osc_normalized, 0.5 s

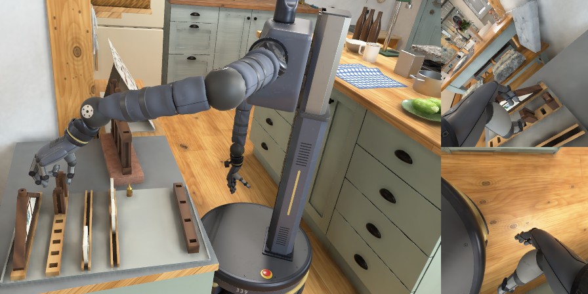R 121 -310 288, -65 17 -74, 69 -29 -67, 96, tips 15 -12 123, 21 106 124, 4 106 125, -13 107 122, -28 104 102. L 514 615 826, 0 1 -100, -89 -46 0, 38, tips 14 -20 124, 24 -74 125, 6 -73 126, -10 -40 66, -21 -39 59. Base. Camera -10 1325 1413, 14 -87 -48, -97 -22 12

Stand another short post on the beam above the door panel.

[0.000, 0.000, 0.000, 0.000, 0.000, 0.000, -1.00, 0.000, 0.000, 0.000, 0.000, 0.000, 0.000, 0.000, 0.000, 0.000, 0.000, 0.000, 0.000, 0.000, 0.000, 0.000, -0.001, 0.001, -0.015, 0.000, 0.000, 0.000, 0.21, 0.000, 0.000, 0.000, 0.000, 0.000, 0.000, 0.000, 0.000, 0.000, 0.000, 0.000, 0.000, 0.000, 0.000, 0.000, 0.000, 0.000, 0.000]
